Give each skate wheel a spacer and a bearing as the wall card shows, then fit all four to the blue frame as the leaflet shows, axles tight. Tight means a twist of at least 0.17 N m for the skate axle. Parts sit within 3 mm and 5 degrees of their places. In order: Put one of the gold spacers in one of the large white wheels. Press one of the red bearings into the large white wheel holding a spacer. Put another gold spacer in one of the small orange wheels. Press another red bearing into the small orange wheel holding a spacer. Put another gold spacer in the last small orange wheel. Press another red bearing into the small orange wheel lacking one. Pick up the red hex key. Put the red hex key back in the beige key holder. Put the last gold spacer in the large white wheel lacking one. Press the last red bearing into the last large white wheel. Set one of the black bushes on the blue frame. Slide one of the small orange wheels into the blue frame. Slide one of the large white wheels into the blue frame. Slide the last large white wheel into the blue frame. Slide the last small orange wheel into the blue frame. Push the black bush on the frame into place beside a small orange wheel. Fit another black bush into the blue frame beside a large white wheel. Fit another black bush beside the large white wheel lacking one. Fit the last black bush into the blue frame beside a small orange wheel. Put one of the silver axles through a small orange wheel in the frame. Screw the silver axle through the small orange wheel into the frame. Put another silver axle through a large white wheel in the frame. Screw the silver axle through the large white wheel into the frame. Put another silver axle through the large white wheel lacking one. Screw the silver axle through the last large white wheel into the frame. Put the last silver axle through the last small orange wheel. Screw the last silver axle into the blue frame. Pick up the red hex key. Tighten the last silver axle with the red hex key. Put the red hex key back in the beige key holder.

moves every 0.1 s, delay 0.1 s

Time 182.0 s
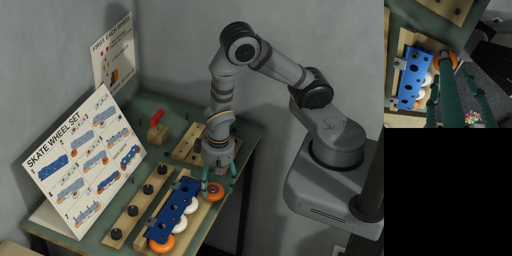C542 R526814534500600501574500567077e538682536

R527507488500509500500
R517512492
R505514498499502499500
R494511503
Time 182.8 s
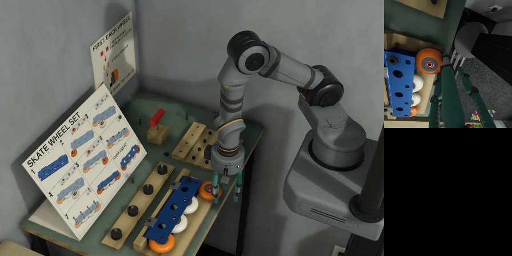C542 R532819531500600500582499557056e540687534

R481500508
R485499506
R489499504
hold
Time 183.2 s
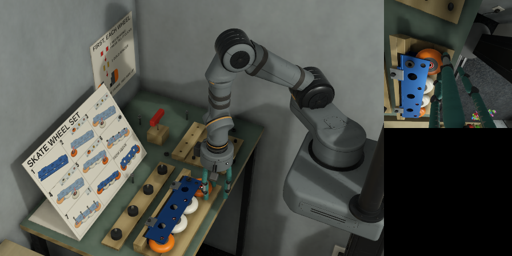C542 R525819534501600500582499557056e533687536

hold
hold
hold
R498500500
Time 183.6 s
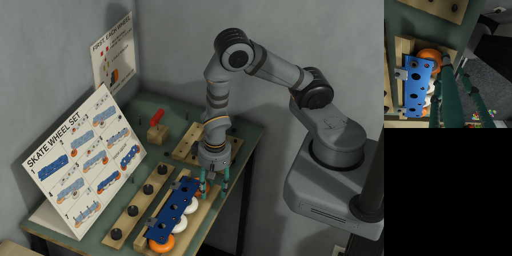C542 R523819535500600500582500557056e533687537

R497500500
R497500501
R497500501
hold
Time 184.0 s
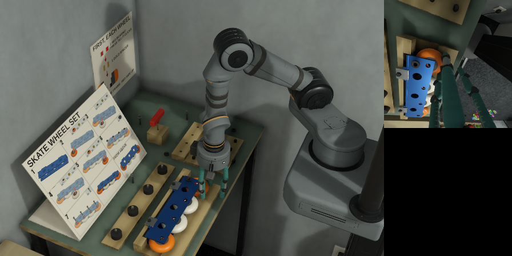C542 R522819535500600500582500557056e532687537

hold
hold
R501499500
R502496499500500500490
R502489499500499500473
